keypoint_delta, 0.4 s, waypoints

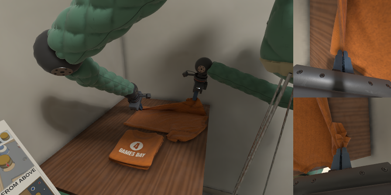R 267 397 946, -9 96 27, 29 -24 93, 3. L -55 475 995, 22 79 58, -27 62 -74, 3. Base. Camera 501, -1 38 93, 100 4 0

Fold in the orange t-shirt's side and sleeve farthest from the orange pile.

R512509519492496511496499500 L500500500501497503498503496 B500500500
